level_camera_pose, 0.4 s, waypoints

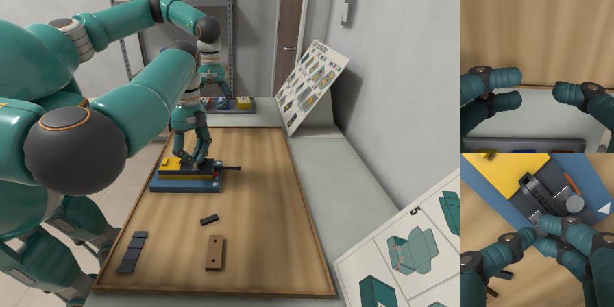R -96 340 515, 0 100 0, 65 0 76, 0, tips 0 -9 144, 12 10 145, -12 6 144. L -63 314 777, 0 100 0, -100 0 3, 25, tips 0 21 129, 12 -20 131, -12 -20 130. Base. Camera 430, -1 54 84, 100 2 0
R476585379500600500565500576000t500500500i500500500m500500500 L484579444500600500400500503025t500500500i500500500m500500500 B500500500

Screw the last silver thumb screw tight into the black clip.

R476586380500600500600500496000t500501500i500497499m500502501
